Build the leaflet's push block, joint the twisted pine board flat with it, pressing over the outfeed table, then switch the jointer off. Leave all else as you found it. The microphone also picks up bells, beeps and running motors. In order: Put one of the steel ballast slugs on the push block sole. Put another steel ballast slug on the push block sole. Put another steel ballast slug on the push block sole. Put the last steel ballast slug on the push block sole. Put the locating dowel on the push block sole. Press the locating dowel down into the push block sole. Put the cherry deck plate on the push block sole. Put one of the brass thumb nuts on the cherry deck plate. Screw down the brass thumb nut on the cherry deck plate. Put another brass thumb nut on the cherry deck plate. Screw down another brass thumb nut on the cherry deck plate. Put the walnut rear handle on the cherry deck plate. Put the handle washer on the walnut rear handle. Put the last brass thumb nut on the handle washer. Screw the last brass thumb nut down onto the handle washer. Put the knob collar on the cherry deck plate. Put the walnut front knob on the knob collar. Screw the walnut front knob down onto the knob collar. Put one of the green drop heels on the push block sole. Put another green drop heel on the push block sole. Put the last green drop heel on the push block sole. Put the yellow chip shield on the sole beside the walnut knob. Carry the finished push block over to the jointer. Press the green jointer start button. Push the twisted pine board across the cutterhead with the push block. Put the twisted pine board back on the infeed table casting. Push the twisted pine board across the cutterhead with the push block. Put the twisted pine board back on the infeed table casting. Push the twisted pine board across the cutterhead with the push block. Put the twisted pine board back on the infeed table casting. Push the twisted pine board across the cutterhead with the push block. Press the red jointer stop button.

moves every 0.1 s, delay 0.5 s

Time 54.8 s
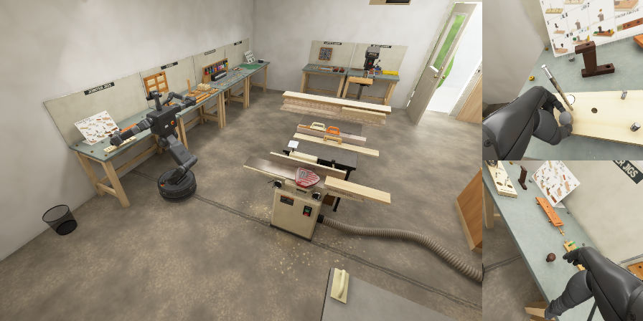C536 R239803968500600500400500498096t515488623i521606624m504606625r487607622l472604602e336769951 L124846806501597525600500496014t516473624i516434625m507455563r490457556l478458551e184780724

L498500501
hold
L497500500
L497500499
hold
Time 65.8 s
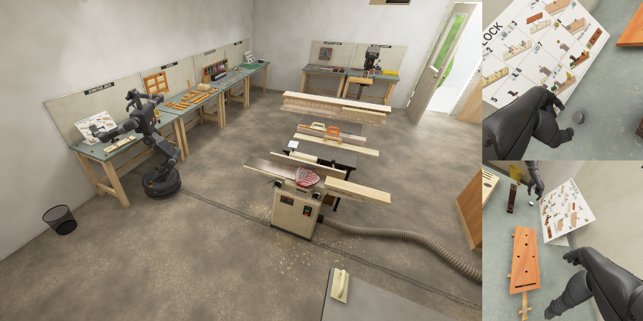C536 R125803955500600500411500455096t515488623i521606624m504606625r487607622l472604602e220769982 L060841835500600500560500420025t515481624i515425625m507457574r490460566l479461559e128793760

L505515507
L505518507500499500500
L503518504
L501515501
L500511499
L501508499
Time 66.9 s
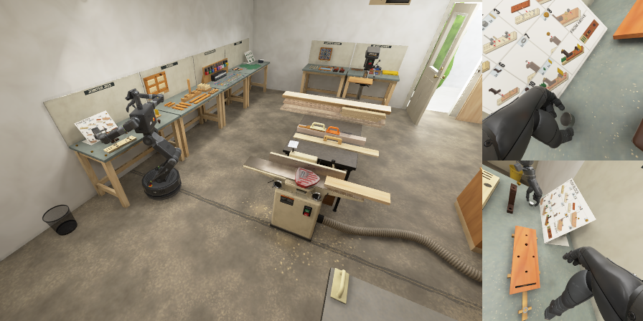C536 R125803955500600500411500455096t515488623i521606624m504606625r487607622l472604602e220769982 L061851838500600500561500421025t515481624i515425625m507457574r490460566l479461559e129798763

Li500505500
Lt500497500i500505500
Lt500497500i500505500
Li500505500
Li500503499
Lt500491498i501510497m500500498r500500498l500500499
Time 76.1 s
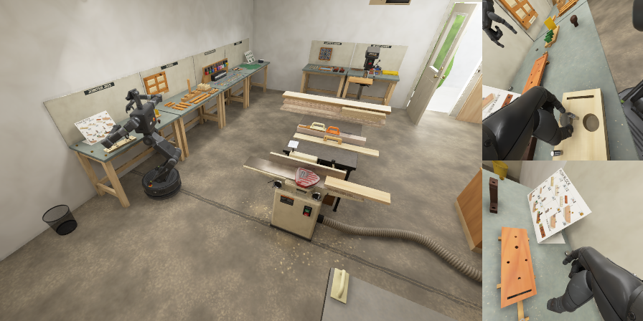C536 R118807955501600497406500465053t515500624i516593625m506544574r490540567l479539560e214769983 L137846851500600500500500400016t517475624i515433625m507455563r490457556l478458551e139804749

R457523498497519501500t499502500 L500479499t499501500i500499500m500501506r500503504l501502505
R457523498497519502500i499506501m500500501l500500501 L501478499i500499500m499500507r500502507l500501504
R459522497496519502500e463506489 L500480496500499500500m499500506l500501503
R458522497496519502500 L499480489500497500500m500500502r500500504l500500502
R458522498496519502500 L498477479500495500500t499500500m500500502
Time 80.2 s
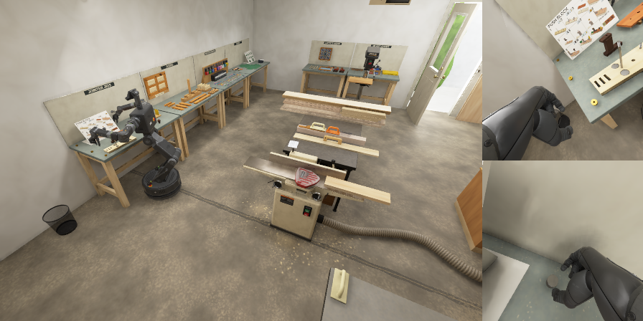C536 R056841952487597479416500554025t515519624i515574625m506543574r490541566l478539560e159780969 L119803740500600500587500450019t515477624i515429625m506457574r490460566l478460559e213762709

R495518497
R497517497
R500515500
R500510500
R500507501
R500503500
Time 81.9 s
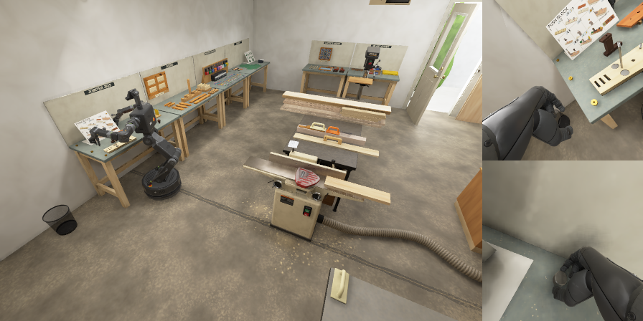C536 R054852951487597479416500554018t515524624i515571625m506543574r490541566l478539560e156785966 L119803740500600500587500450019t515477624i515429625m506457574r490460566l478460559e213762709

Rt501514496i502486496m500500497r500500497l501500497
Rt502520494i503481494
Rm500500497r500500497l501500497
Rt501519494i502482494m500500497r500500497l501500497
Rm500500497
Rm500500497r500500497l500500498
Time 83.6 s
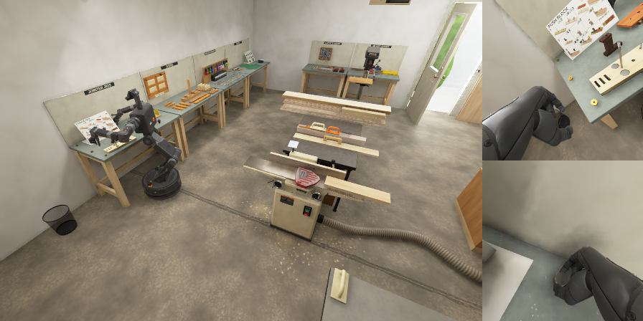C536 R054851951487597479416500554012t515528624i515567625m506544564r490541557l479541552e156785966 L119803740500600500587500450019t515477624i515429625m506457574r490460566l478460559e213762709

R528459470499482500500
R528459469500482500500
R527460469500482500500
R527460469500482499500
R527460470500482499500e509487505
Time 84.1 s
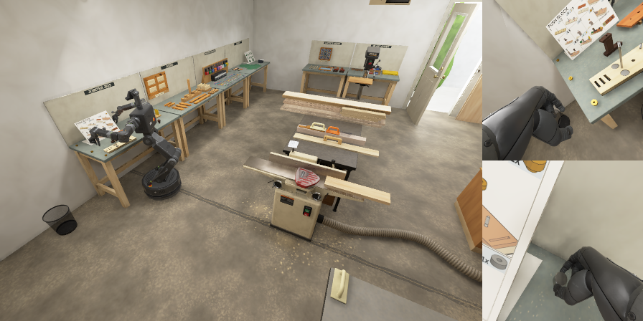C536 R060838944489597478409500542013t515528624i515567625m506545563r490542556l478542551e160779970 L119803740500600500587500450019t515477624i515429625m506457574r490460566l478460559e213762709

R528463469500482499500e507486504
R529468467499481499500
R530480465499481499500
R531489464499480500500
R532497463500480500500
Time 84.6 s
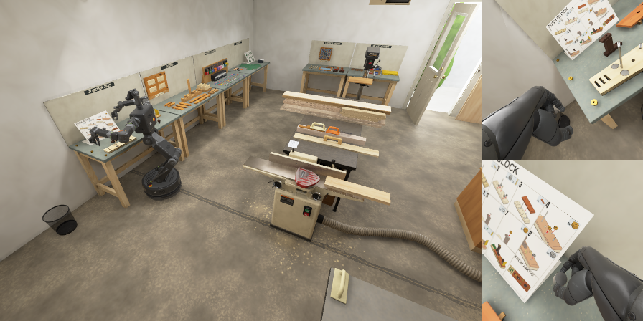C536 R074818928496597476401500513013t515528624i515567625m506545563r490542556l478542551e169773975 L119803740500600500587500450019t515477624i515429625m506457574r490460566l478460559e213762709

R533499463500480500500
R533500463500480499500
R532500463499480499500
R533499461499480499500
R533499461499480500500e488498493
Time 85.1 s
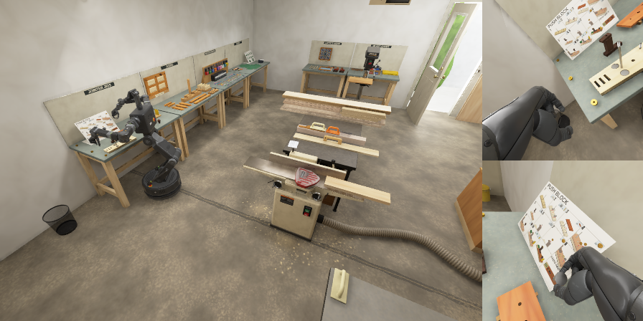C536 R089807910505597476402500480013t515528624i515567625m506545563r490542556l478542551e172769977 L119803740500600500587500450019t515477624i515429625m506457574r490460566l478460559e213762709

R533499462500480500500e487497494
R533500463500480500500e483497490
R532501464500480499500
R532499464499480499500
R533499462499480499500
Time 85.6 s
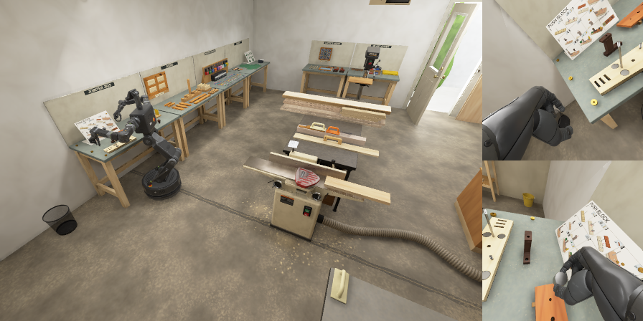C536 R106807891513597479415500448013t515528624i515567625m506545563r490542556l478542551e169770976 L119803740500600500587500450019t515477624i515429625m506457574r490460566l478460559e213762709

R533499462500480500500
R533499462500480500500
R533499463500480500500e469498472
R534499463499480500500e469497468
R533499464499480500500
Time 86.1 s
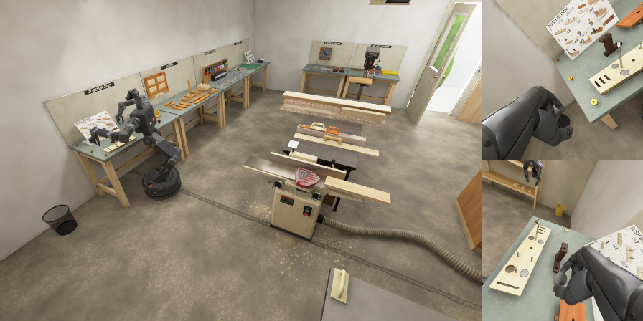C536 R123807872520597485438500421013t515528624i515567625m506545563r490542556l478542551e160769971 L119803740500600500587500450019t515477624i515429625m506457574r490460566l478460559e213762709

R526499471499484500500
R518499480500489499500
R509499491 L500499502
hold
R500499501499500500500
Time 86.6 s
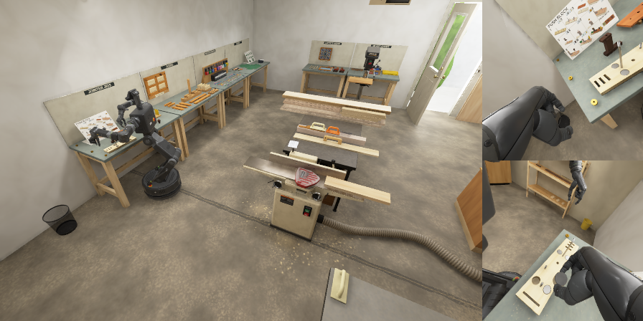C536 R140807852523597493469500405013t515528624i515567625m506545563r490542556l478542551e145769958 L119803740500600500587500450019t515477624i515429625m506457574r490460566l478460559e213762709

hold
hold
B499501501
B495502502
B493502503
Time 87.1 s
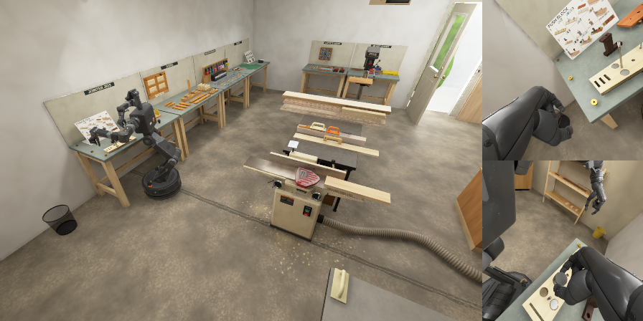C536 R146807845525597496482501402013t515528624i515567625m506545563r490542556l478542551e137769949 L119803740500600500587500450019t515477624i515429625m506457574r490460566l478460559e213762709

R502499501
hold
L498499502500500500500
R497500502500500500500
hold
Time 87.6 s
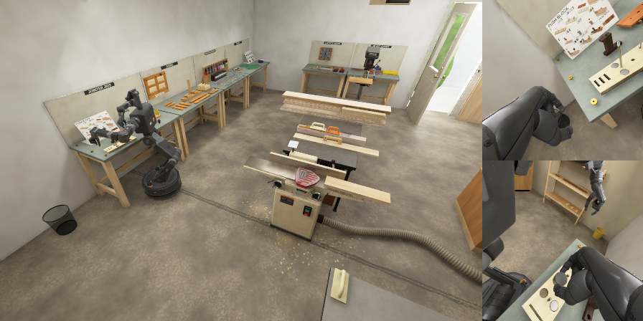C536 R147807844525597496483500401013t515528624i515567625m506545563r490542556l478542551e138769948 L120803739500600500587500450019t515477624i515429625m506457574r490460566l478460559e214762709

hold
hold
R500499501 L501499501
hold
hold
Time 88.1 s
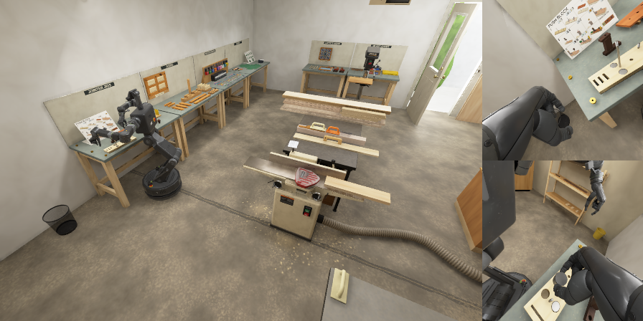C536 R148807844525597496483500401013t515528624i515567625m506545563r490542556l478542551e139769948 L121803739500600500587500450019t515477624i515429625m506457574r490460566l478460559e216762708

hold
R500510501
R500523501
R500538501
R500549501
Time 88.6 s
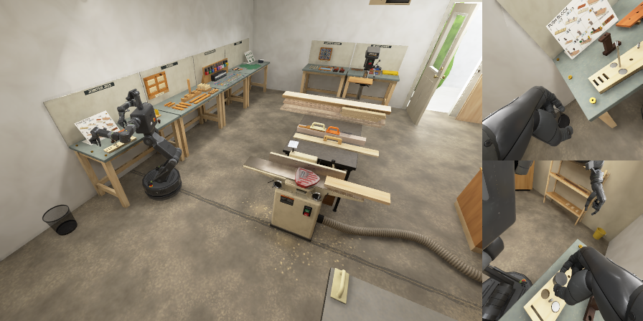C536 R148807844524597496483500401013t515528624i515567625m506545563r490542556l478542551e138769948 L121803739500600500587500450019t515477624i515429625m506457574r490460566l478460559e216762708

R500553501
R500551501e504526500
R500543501
R500532501
R500516501
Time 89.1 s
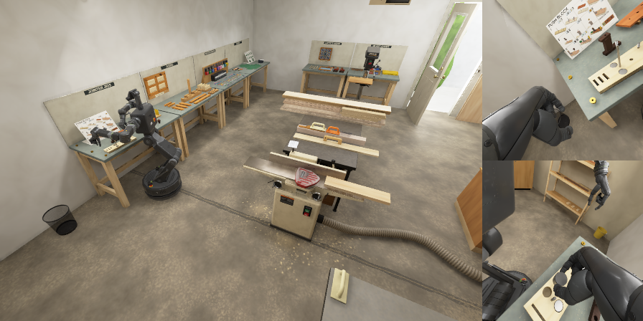C536 R148818844525597496483500401013t515528624i515567625m506545563r490542556l478542551e139774948 L121803739500600500587500450019t515477624i515429625m506457574r490460566l478460559e216762708

R500506502
hold
hold
hold
hold
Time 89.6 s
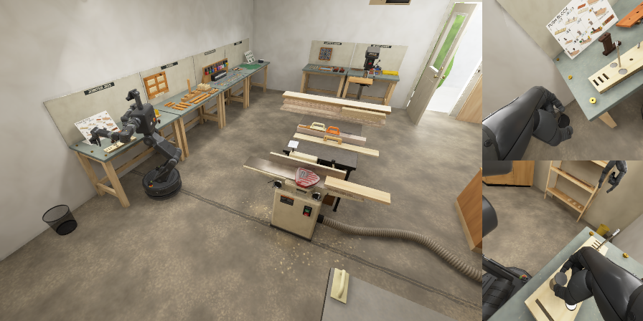C536 R148840844525597496483500401013t515528624i515567625m506545563r490542556l478542551e141787948 L121803739500600500587500450019t515477624i515429625m506457574r490460566l478460559e216762708

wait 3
R499500501
R499502501
R500505501
R500506501
R500505501
R500505501
R500505500
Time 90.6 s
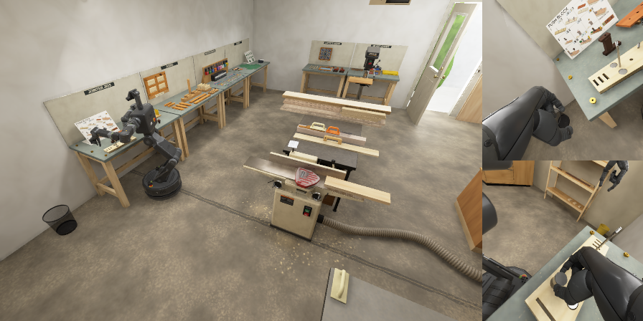C536 R148841844524597496483500401013t515528624i515567625m506545563r490542556l478542551e141788948 L121803739500600500587500450019t515477624i515429625m506457574r490460566l478460559e216762708

R500505500
R500504501
R500503502
R499502501
R499502501
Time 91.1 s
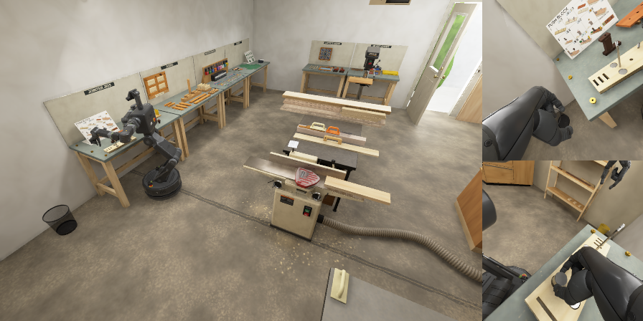C536 R148843844524597496483500401013t515528624i515567625m506545563r490542556l478542551e142790948 L121803739500600500587500450019t515477624i515429625m506457574r490460566l478460559e216762708

R500502501
hold
R500499501
hold
hold
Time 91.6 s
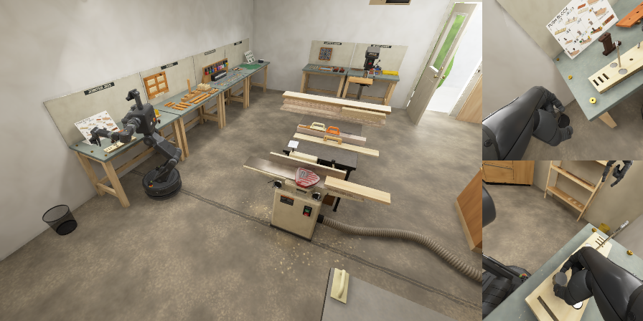C536 R148846844525597496483500401013t515528624i515567625m506545563r490542556l478542551e142791948 L121803739500600500587500450019t515477624i515429625m506457574r490460566l478460559e216762708

hold
hold
hold
Rt501513497i502486497r500501500
Rt500504499i500496499r500501500
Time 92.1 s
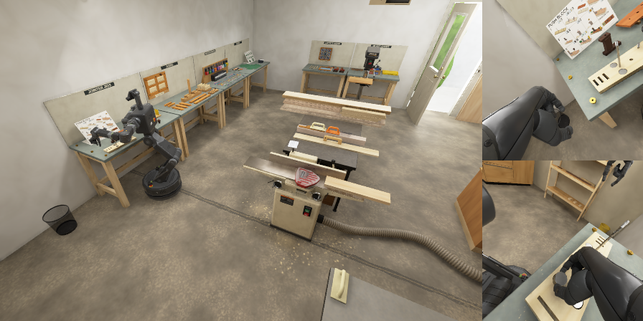C536 R148846844524597496483500401013t515528624i515567625m506545563r490542556l478542551e142791948 L121803739500600500587500450019t515477624i515429625m506457574r490460566l478460559e216762708

Rt500499500i500501500r500499500
Rt500499500i500501500r500499500
Rt500498500i500502500
hold
Rt500497500i500501500m500499503r500499502l500499502
Rm500499507r500499503l500499503
Ri500501500m500498507r500499507l501498506
Rm500500506r500499506l501499503
Rm500500505l501498504
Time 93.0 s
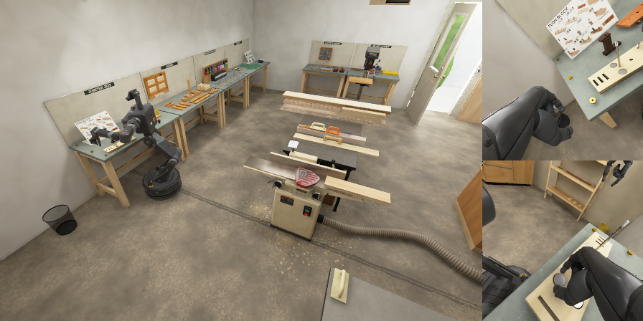C536 R148846844524597496483500401016t515526624i515569625m506545563r490542556l478542551e142791948 L121803739500600500587500450019t515477624i515429625m506457574r490460566l478460559e216762708

Rm500501503r500500502l501499503
Rm500500502r500500502
R500497501m500501502r500500502l500500502
R500492501
R499485501
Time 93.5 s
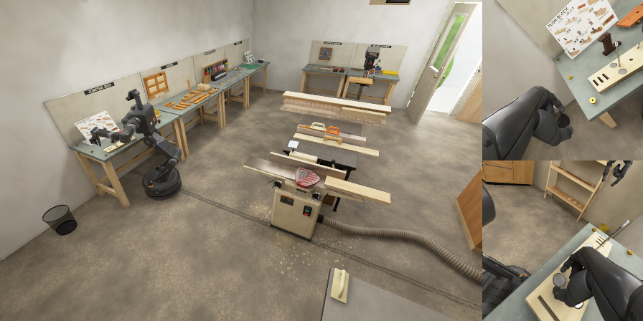C536 R148846844524597496483500401018t514524624i515571625m506543570r490540562l478540556e142791948 L121803739500600500587500450019t515477624i515429625m506457574r490460566l478460559e216762708

R499479501
R500478501
R500479501
R500478501
R499471501
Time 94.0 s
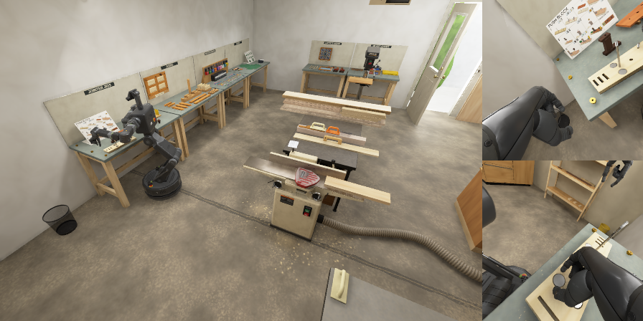C536 R148845844524597496483500401019t514524624i515571625m507544574r490540566l479539559e142791948 L121803739500600500587500450019t515477624i515429625m506457574r490460566l478460559e216762708

R500460501
R500449500e494470499
R500444500e494466497
R500447501e496470497
R500456501e498476498
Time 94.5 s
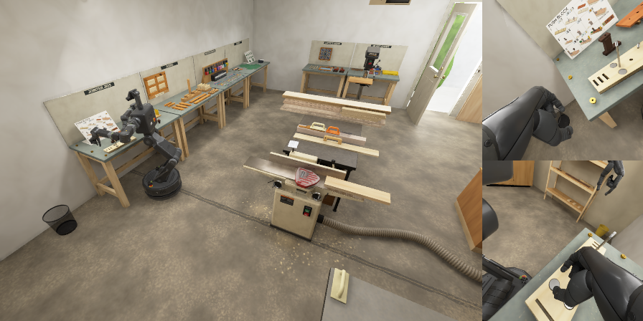C536 R148835844524597496483500401019t514524624i515571625m507544574r490540566l479539559e141785948 L121803739500600500587500450019t515477624i515429625m506457574r490460566l478460559e216762708

R500468501e499481499
R500483501e499490498
hold
hold
hold
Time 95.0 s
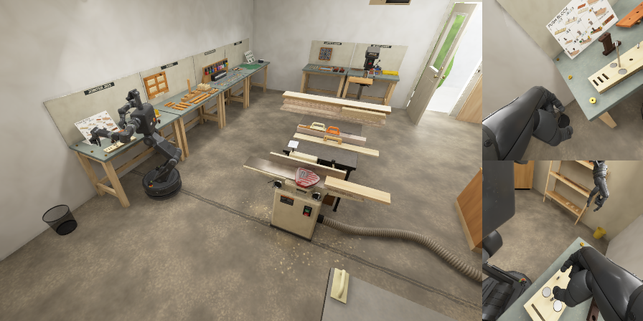C536 R148814844524597496483500401019t514523624i515571625m507544574r490540566l479539559e139772948 L121803739500600500587500450019t515477624i515429625m506457574r490460566l478460559e216763708

hold
hold
hold
R500501501
hold
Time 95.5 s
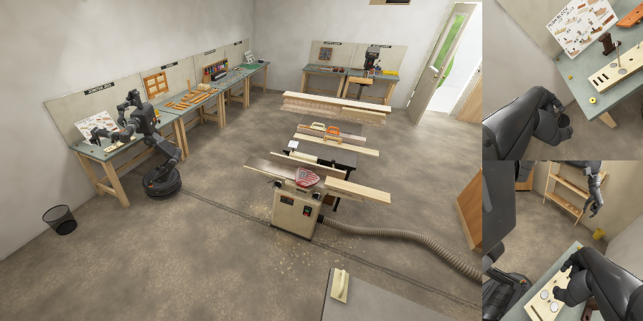C536 R148803844524597496483500401019t514523624i515571625m507544574r490540566l479539559e138767948 L121803739500600500587500450019t515477624i515429625m506457574r490460566l478460559e216762708

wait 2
B499500499
B496501491
B490503476
B483505460
B477506447
B472508438
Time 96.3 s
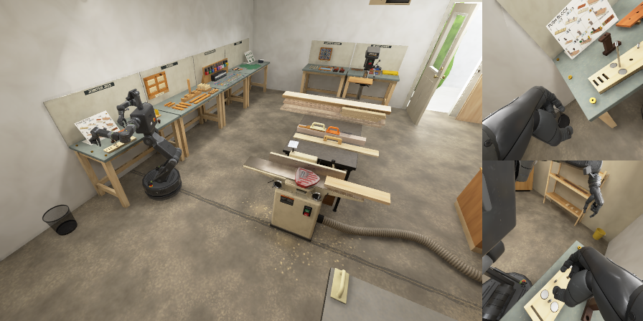C536 R148803844525597496483500401019t514523624i515571625m507544574r490540566l479539559e138767948 L121803739500600500587500450019t515477624i515429625m506457574r490460566l478460559e216762708

B469509431
B469509429
R500499501 B471509431
B473509436
B477507446
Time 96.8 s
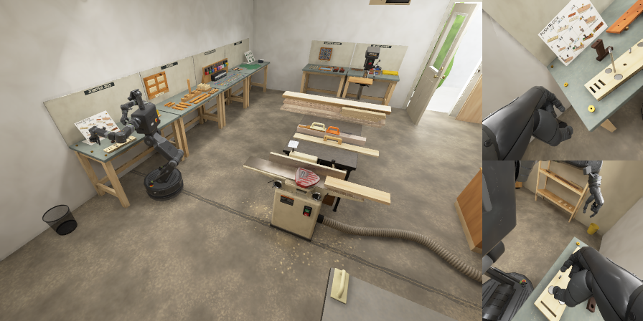C536 R156803849524597493470500404019t514523624i515571625m507544574r490540566l479539559e156767952 L116803749500600500580500440019t515477624i515429625m506457574r490460566l478460559e208762706

B482505459
B488503473
hold
hold
hold
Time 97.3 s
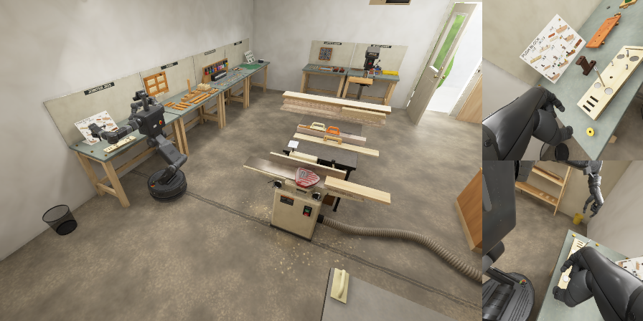C536 R175803856521597487447500415019t514523624i515571625m507544574r490540566l479539559e201767956 L110803768500600500562500422019t515477624i515429625m506457574r490460566l478460559e188762705

R499502512501502501500t500504500i500495500 B500500499
R500503523502503502500
R500506538502506502500i500495500
R499508549503507503500t501500500i501498500
R497510555503508503500t501507499i501492498m500500498r500500499l500500499
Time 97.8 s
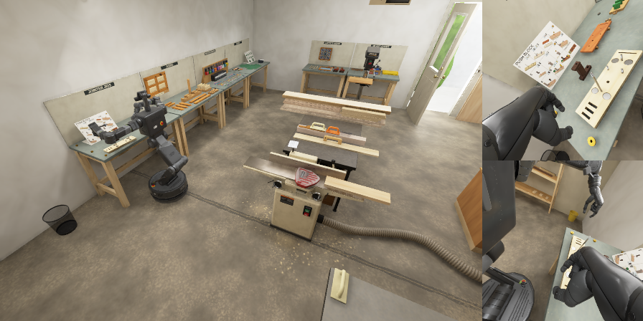C536 R179803857520597486442500419019t514523624i515571625m507544574r490540566l479539559e216767955 L110803774500600500557500418019t515477624i515429625m506457574r490460566l478460559e181762706

R496510554503508503500t500499501i500499500m499500500r500500501l501500500
R496510554504508503500t501505499i501493498m500500499r500500499
R496510554504508503500t500498501i500503501m500500501r500500501l500500501e543499507
R497510555504508503500
R497510555504508503500i499504501
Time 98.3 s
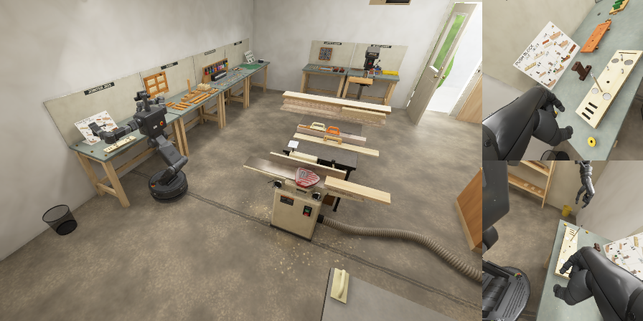C536 R179805870516598487436501423013t515527624i515566625m507544574r490540566l479539559e229769961 L110803774500600500557500418019t515477624i515429625m506457574r490460566l478460559e181762706

R497510556504508503500
R496510556504508503500
R496510556504508504500
R496510554504508504500
R496510554504509503500
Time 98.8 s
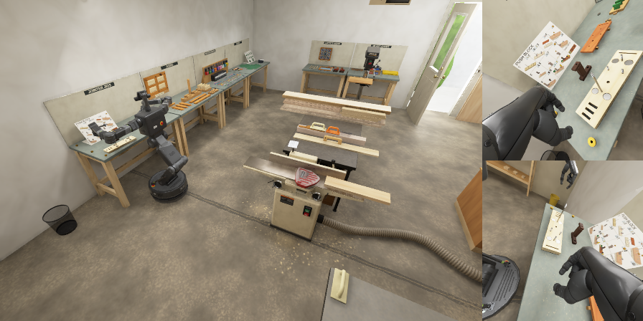C536 R177811900509599492425501434011t515529624i516564625m506544574r490540566l478539560e252771965 L110803774500600500557500418019t515477624i515429625m506457574r490460566l478460559e182762706

R496510553504508503500
R496510553504508502500
R496510554504508502500
R496510554505509502500
R496510554505509502500
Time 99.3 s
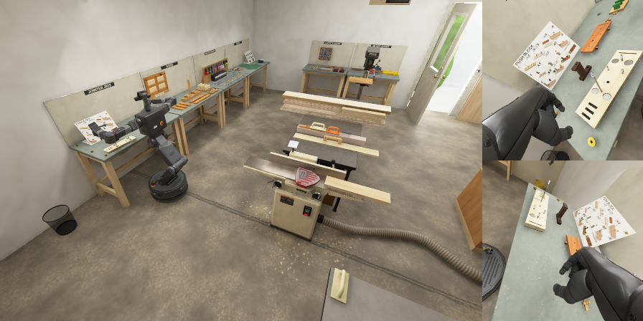C536 R175817928502600497416500445011t515528625i515565625m506544574r490540566l478539560e267772964 L110803774500600500557500418019t515477624i515429625m506457574r490460566l478460559e182762706

R496510554505508501500
R495510555505508501500e495499501
R495511555505508502500
R495510555505508502500
R496511554505509502500
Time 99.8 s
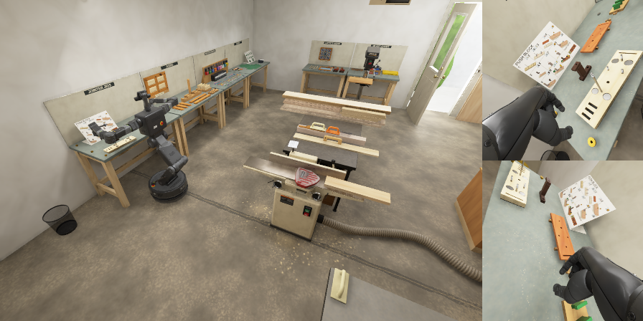C536 R174822955499600504409501458011t515528625i515565625m506544574r490540566l478539560e272773963 L110803774500600500557500418019t515477624i515429625m506457574r490460566l478460559e182762706

R496510554505509501500
R496510553505508501500
R495510552505508501500
R495510553506508502500
R495509551506508502500e476505500
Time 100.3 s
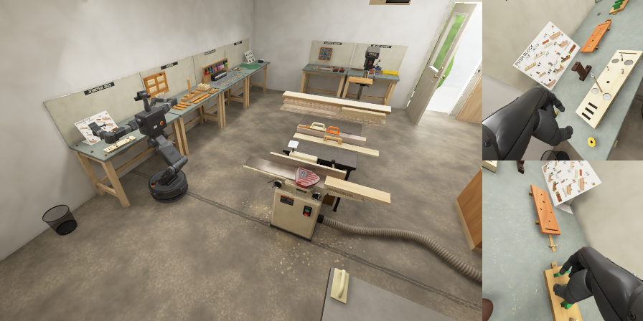C536 R172827981498599511405501470011t515528625i515565625m506544574r490540566l478539560e270774964 L110803774500600500557500418019t515477624i515429625m506457574r490460566l478460559e182762706

R497508543504507501500e475503500
R497505531503505501500
R498502517
hold
hold
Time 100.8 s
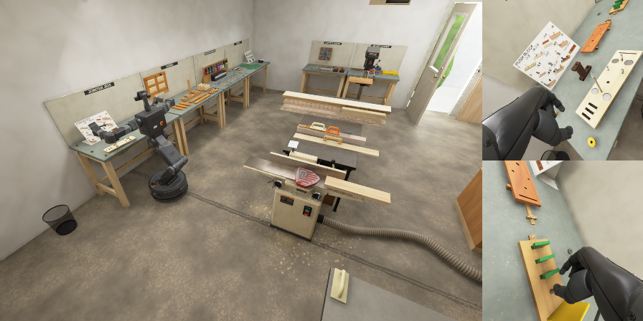C536 R171832999498598521401501486011t515528625i515565625m506544574r490540566l478539560e260777965 L110803774500600500557500418019t515477624i515429625m506457574r490460566l478460559e182762706

hold
hold
hold
R500499499
hold
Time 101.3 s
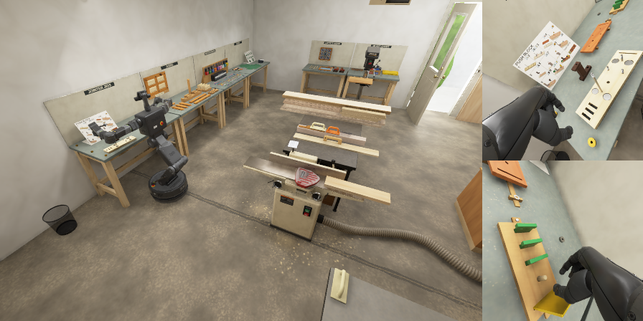C536 R170835999498597524400500492011t515528625i515565625m506544574r490540566l478539560e252779965 L110803775500600500557500418019t515477624i515429625m506457574r490460566l478460559e182762706

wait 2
R500504497
R501511495501501500500
R502517493
R502519493
R501519495
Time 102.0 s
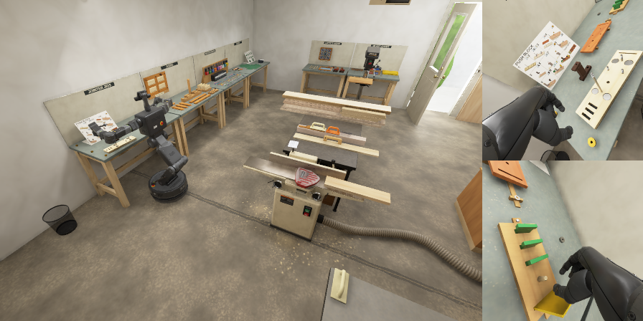C536 R170835999498597524400500492011t515528625i515565625m506544574r490540566l478539560e252779965 L110803774500600500557500418019t515477624i515429625m506457574r490460566l478460559e182762706

R500516498
R499511499
R500508500
hold
hold
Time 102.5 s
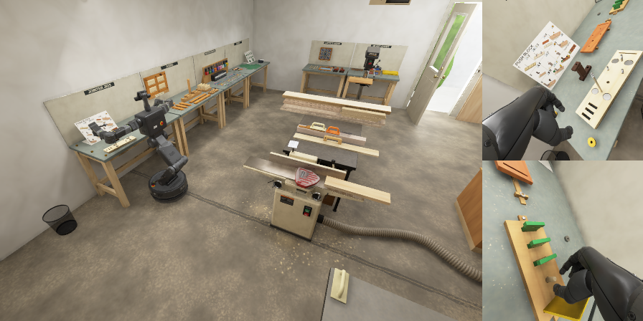C536 R171842999498597525400500492011t515528625i515565625m506544574r490540566l478539560e255780964 L110803774500600500557500418019t515477624i515429625m506457574r490460566l478460559e181762706

hold
Rt500506500i500496500
hold
Rt500506500i500496500
Rt500505500i501496500
